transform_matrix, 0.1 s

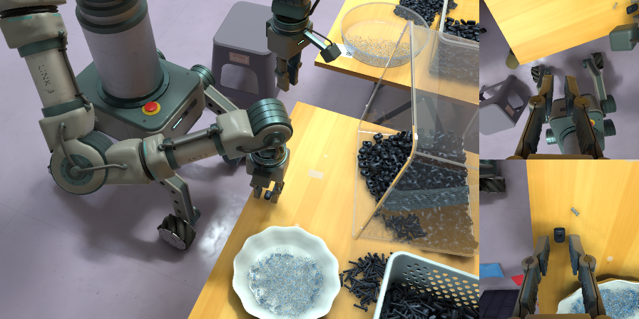R 508 -179 26, 0 0 -100, 98 19 0, 25. L 459 -5 173, 2 -1 -100, -27 -96 0, 14. Camera 736 -632 841, -32 50 -81, 86 50 -3
right matrix: -0.191 0.982 -0.002 0.508 0.982 0.191 -0.001 -0.179 0.000 -0.003 -1.000 0.026; gripper: 0.025
left matrix: 0.963 -0.268 0.019 0.459 -0.268 -0.963 -0.009 -0.005 0.021 0.004 -1.000 0.173; gripper: 0.014

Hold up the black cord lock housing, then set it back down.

right matrix: -0.183 0.983 0.003 0.508 0.983 0.183 0.008 -0.179 0.008 0.004 -1.000 0.017
